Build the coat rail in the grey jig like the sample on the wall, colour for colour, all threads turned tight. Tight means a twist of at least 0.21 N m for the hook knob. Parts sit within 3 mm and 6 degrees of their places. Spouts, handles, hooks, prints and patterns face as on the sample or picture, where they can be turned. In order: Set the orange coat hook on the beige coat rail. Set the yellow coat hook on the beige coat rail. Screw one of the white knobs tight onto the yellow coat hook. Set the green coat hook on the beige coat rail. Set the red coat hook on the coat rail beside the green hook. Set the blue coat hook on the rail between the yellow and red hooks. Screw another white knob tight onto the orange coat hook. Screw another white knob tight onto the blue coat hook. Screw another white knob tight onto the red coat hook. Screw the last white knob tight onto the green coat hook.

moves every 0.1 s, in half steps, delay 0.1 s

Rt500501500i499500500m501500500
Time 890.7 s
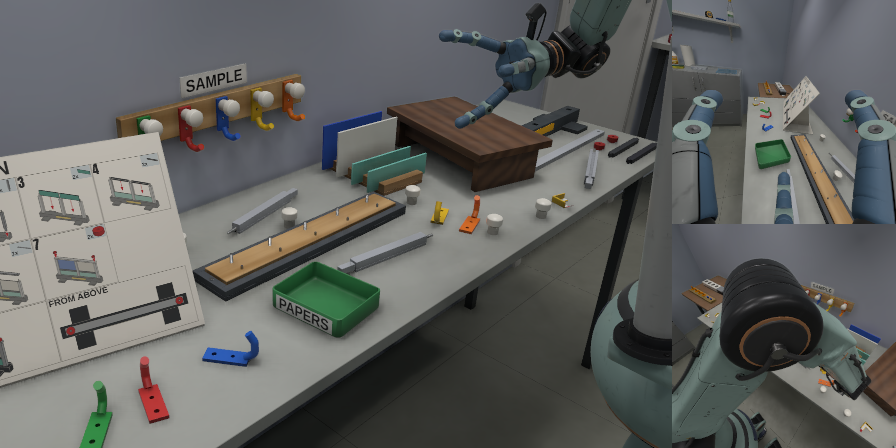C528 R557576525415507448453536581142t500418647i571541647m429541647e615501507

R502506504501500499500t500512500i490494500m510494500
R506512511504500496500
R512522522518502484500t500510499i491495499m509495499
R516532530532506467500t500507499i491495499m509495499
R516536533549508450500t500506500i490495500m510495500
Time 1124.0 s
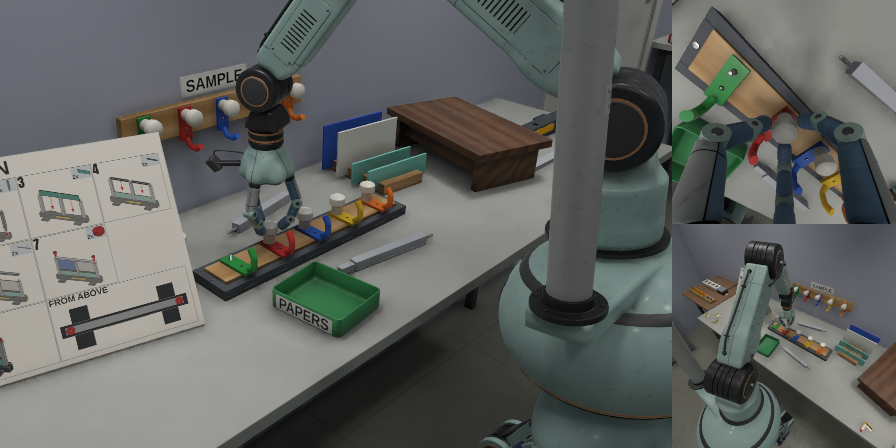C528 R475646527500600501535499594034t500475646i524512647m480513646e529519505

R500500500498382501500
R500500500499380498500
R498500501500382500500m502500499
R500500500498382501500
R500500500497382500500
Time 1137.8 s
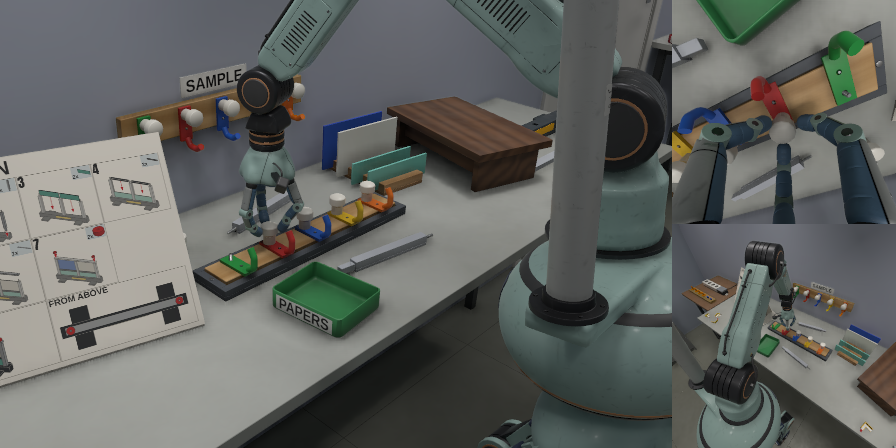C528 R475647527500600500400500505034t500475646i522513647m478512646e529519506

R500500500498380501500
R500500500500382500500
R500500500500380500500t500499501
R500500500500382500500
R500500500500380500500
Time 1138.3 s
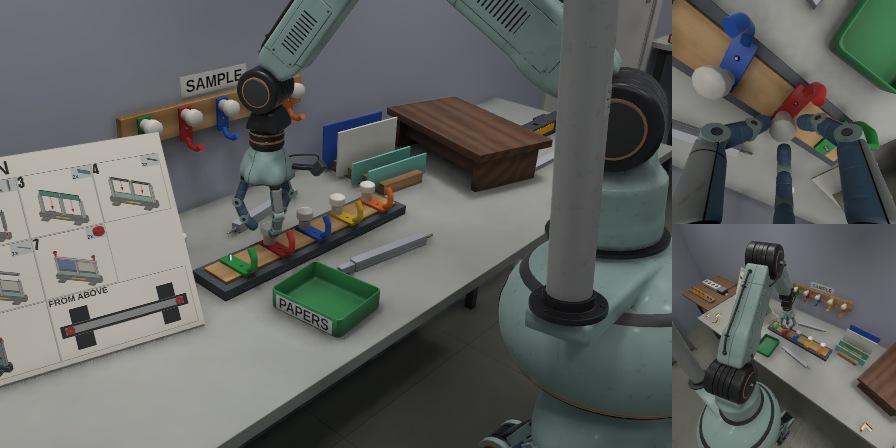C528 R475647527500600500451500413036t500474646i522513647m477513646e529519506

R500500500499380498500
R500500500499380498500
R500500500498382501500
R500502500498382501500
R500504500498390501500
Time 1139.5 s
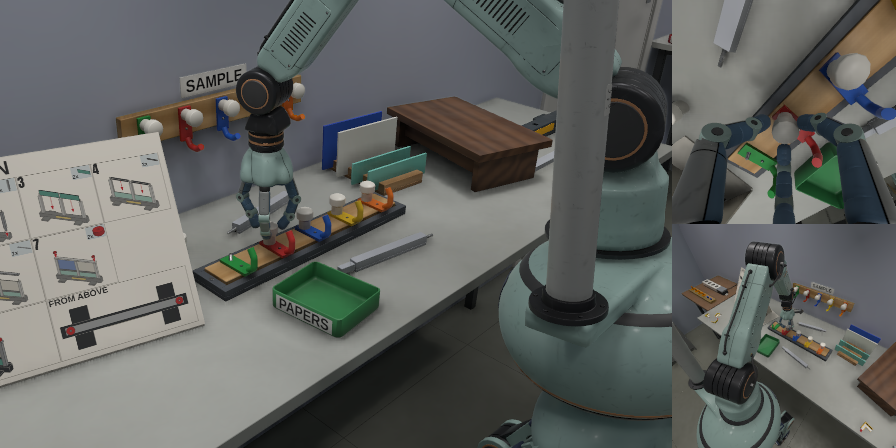C528 R475647527500600500586500449036t500474647i522513647m477513646e529519506

R500502500500504500500t500506500i498499500m504498500
R500502500500512500500t500506499i500500499m504497500
R499502498500536500500t500501499m504497500
R500502500500564500500t500505498i493496497m504497498
R502502499500588500500t500511495i483491493m511493494
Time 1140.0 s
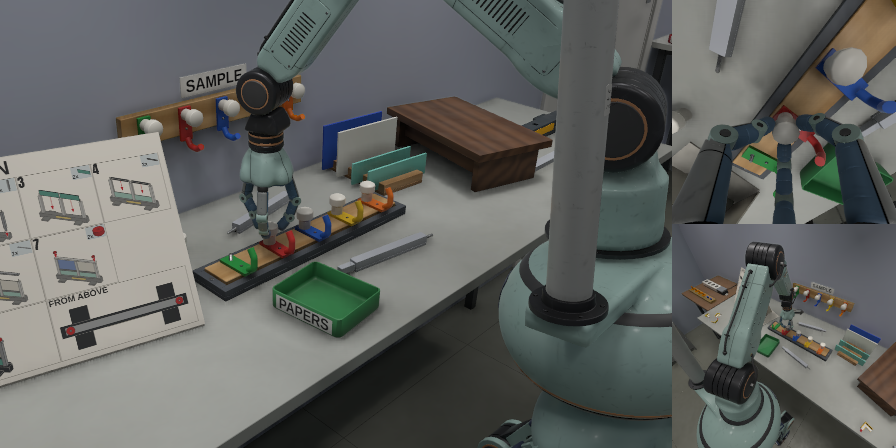C528 R475648527500600500578500438028t500480647i522512647m482511647e529520506

R502502499502602499500t500515494i479489491m515492492
R500500500502610499500t500516493i479489490m516491491
R499500498500610500500t500518491i478488488m519490489
R499502498500610500500t500519490i475487486m521489487
R500500497502610499500m520490488
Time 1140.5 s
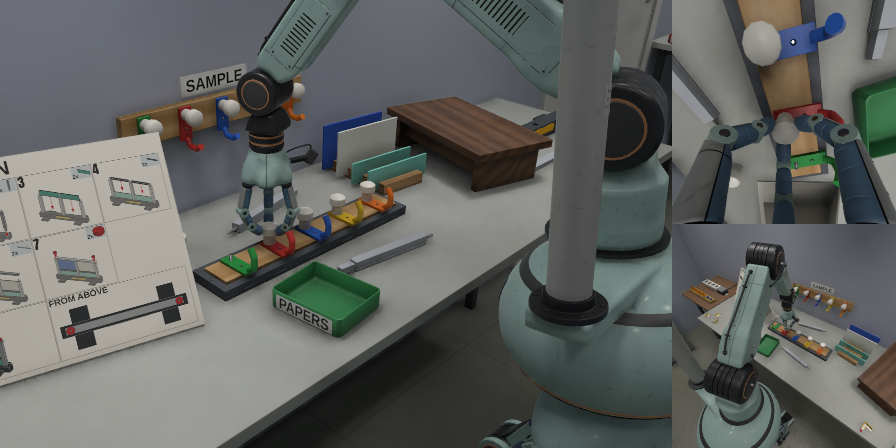C528 R475648527500600500496500400025t500480647i520510647m483509646e529520506

R500500497502610499500
R498502497500610500500i476487486
R498502497501612502500
R498500497501610502500
R498500497500610500500
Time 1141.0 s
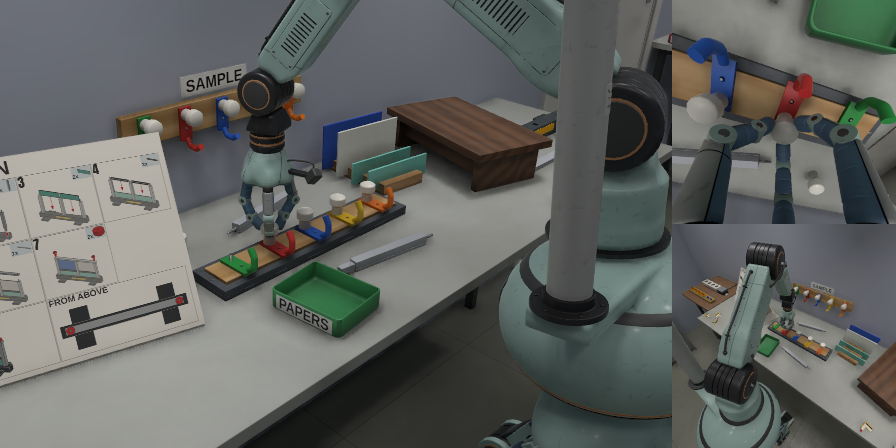C528 R475648527500600500412500452025t500480647i519510646m483508646e529520506

R497500495500610500500
R495500496502612499500
R495500496503610500500i478487488m522492488
R495500496501610502500
R493500497501610502500
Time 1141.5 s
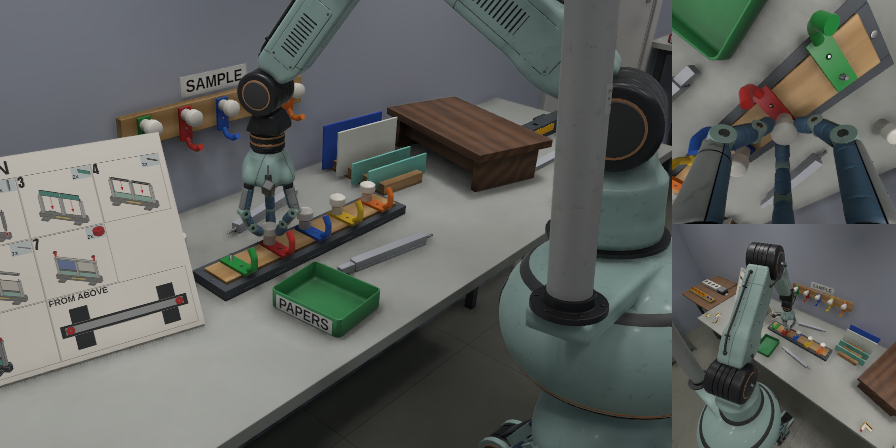C528 R476648527500600500414500551025t500480646i518511646m482508646e529520506

R494500499501612502500i479485487m523492487
R494500499501612502500
R494500499500610500500
R494500499502606499500
R494500499502596499500
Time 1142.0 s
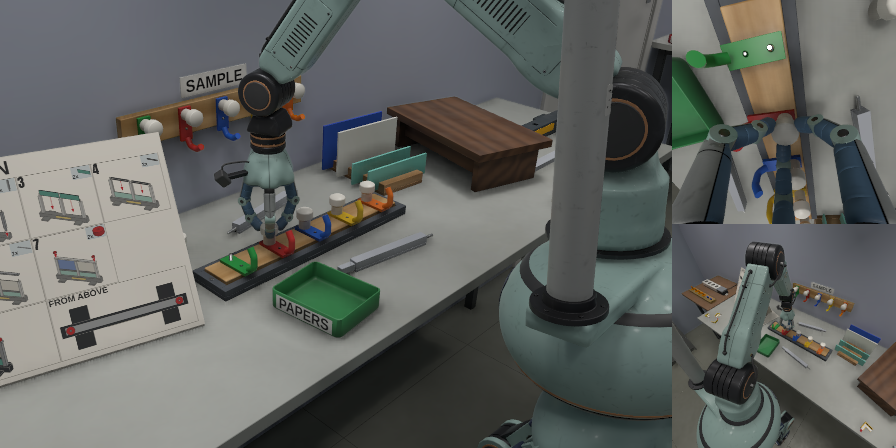C528 R476648527500600500499500600025t500481646i519511646m483510646e529520506

R494502499501582502500
R496502501501570502500
R494500502500558500500t500517492i475487487m519487489
R494500502500548500500i473489487m516486490
R497502502500540500500i472490486m515485490
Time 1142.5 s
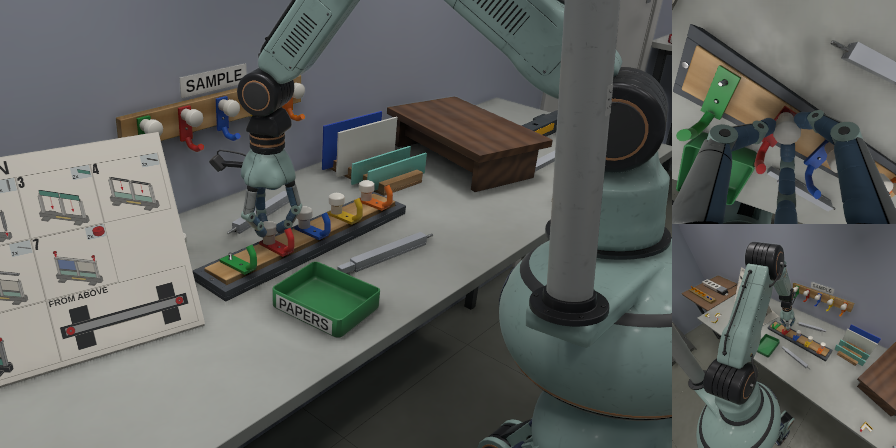C528 R475648526500600500562500578025t500482646i523508647m487513645e528520506

R497502502500524500500i471491486m514484490
hold
Rt501517492i470492486m514483490
hold
Rt501513494i478491490m510487493
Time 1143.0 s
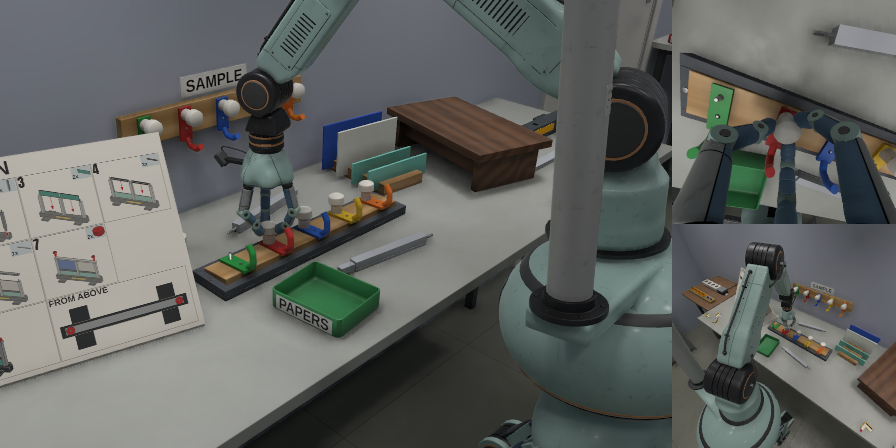C528 R475648526500600500579500561025t500482646i523508647m487513645e528520506

Rt500505498i492498498m504495498
R497500502t500499500i501500500m499501500
Rt500497500i503502500m498502500
R498498501t500495500i505503500m497502499
R498488501t500486500i507507500m489503500
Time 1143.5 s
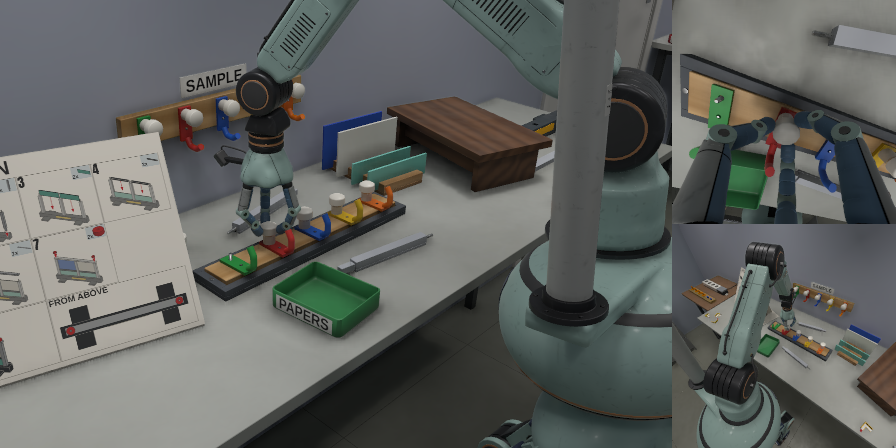C528 R475648526500600500579500561030t500480646i524509647m483515646e528520506

R498476501t500489500i504506500m487503500
R491456501501498502500t500493500i502505500m490501501
R481442501502492503500
R472454502507462510500i499501499m499499500
R467478501512430516500m500499500
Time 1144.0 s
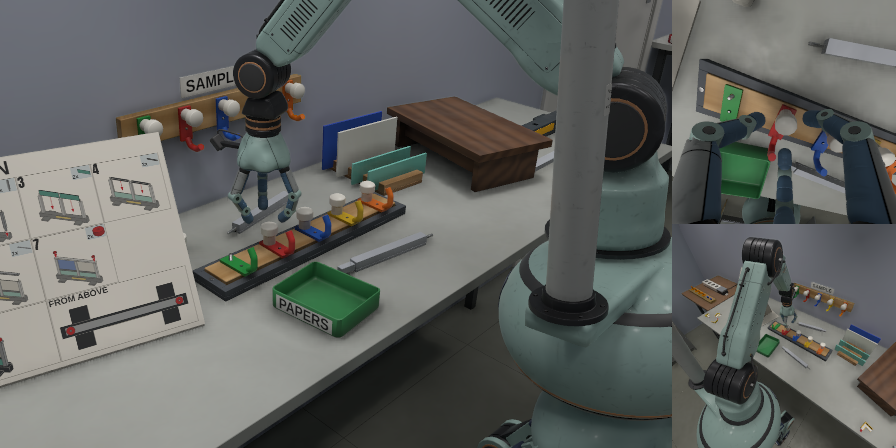C528 R473639527499600500578501563051t500467646i530516647m471518646e531515504

R471492501515412518500
R478500501518404515500
R484502502520400511500
R487502502521402505500
R487502502523400501500
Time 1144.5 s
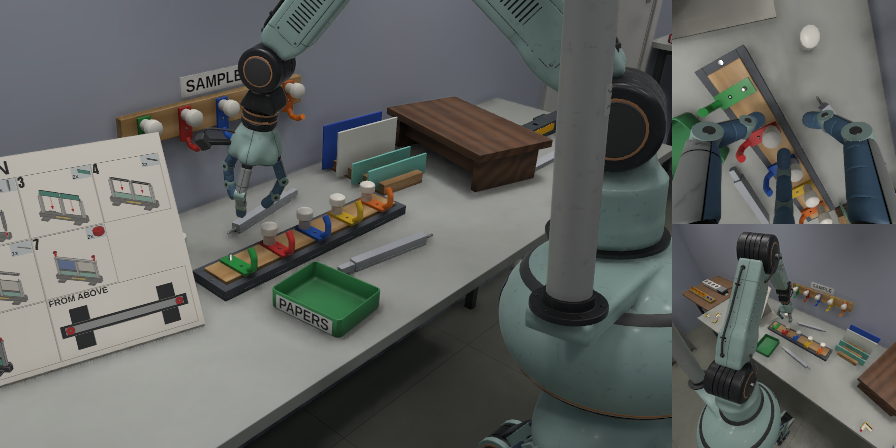C528 R465636527482598507509494599050t500467646i529516646m471517646e534512502

R486502500522400497500
R486504500523400494500
R487504502520400491500
R487502502519402489500
R486502500517400486500
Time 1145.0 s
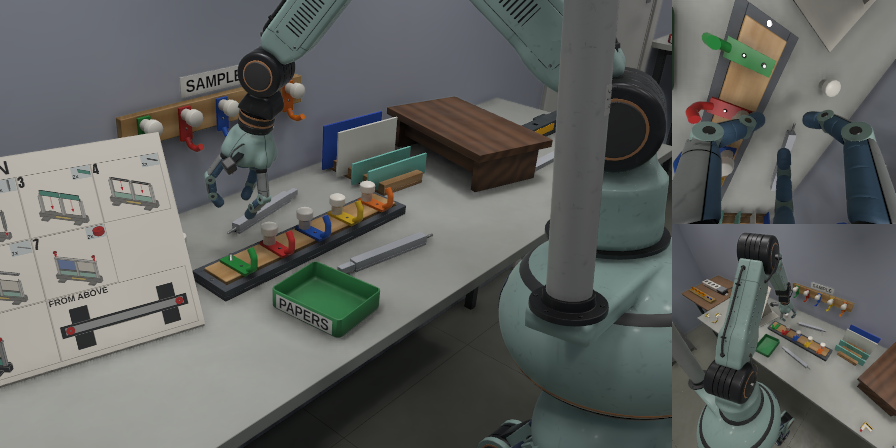C528 R462637528478597509427477564050t500467646i529516646m471517646e533513502

R484502502515400482500
R482502503512400482500
R480504502508400480500
R472504502504404478500
R449508504498418477500
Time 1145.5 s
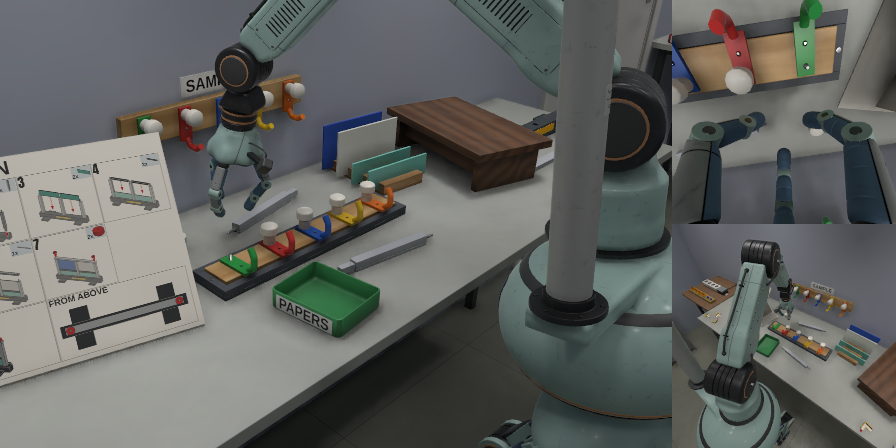C528 R457637528487599504404489475050t500467646i529516646m471517646e528519503

R427512507496436481500
R415516508496462488500
R417514507
R439510504
R461506503
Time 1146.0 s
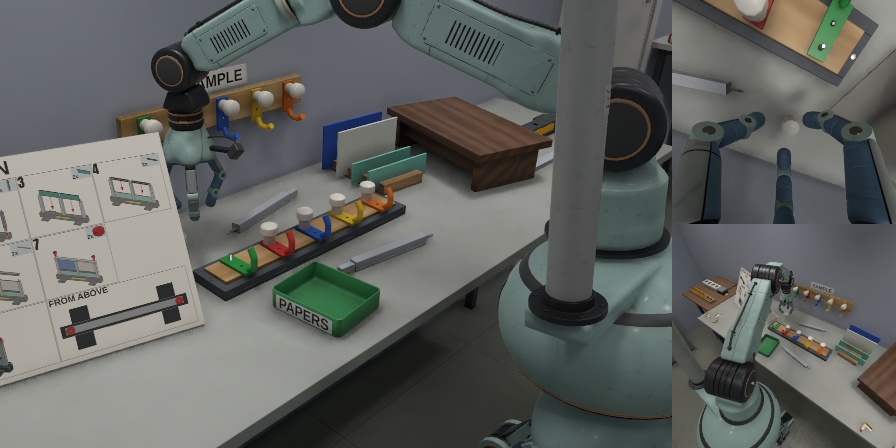C528 R440641529502600499426501433050t500467646i529516646m471517646e515543504

R481502504
R494500502
hold
hold
hold
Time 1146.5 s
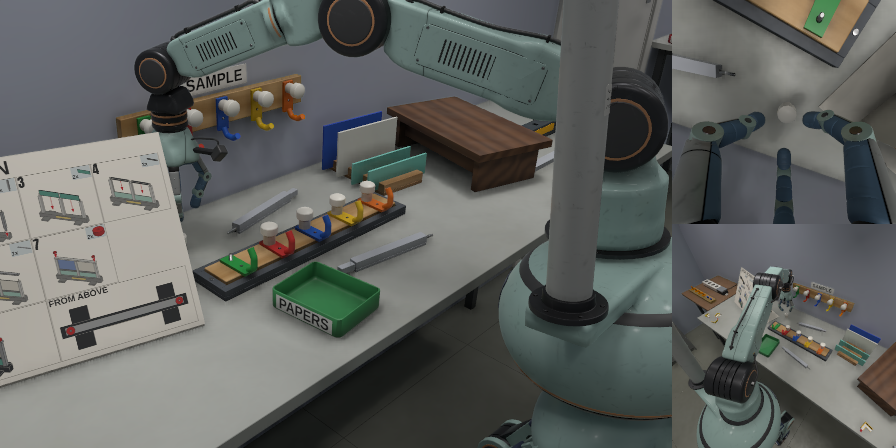C528 R435641530501600500426500433050t500467646i529516646m471517646e512550504

R497508500
R496518498
R494532499501500502500
R494544499
R496546498
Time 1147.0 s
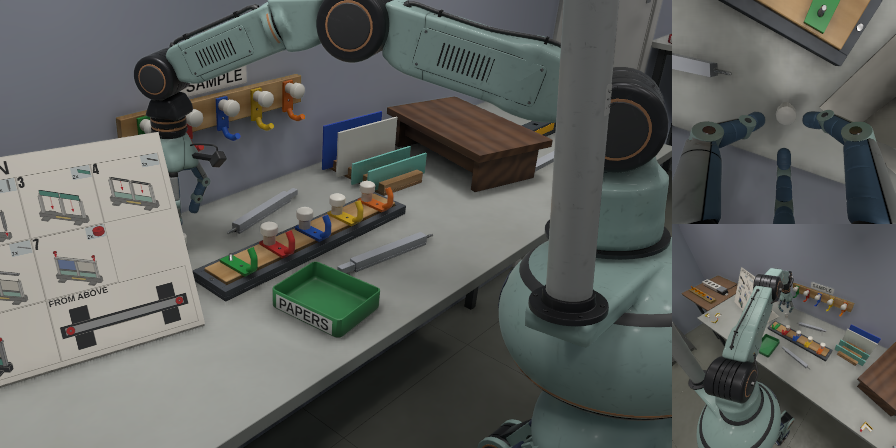C528 R434645530500600500426500433050t500467646i529516646m471517646e512553504

R499538498
R500530500
R500522500
R500512500
hold
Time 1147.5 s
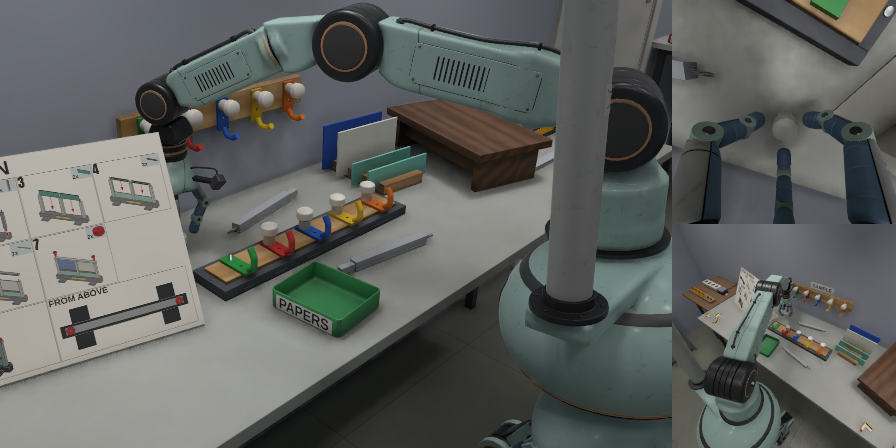C528 R433655529500600500425500433050t500467646i529516646m471517646e510560504

hold
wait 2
Rt500504500i496498500m504498500
hold
Rt500504500m504498500
Rt500504500i496498500m504498500
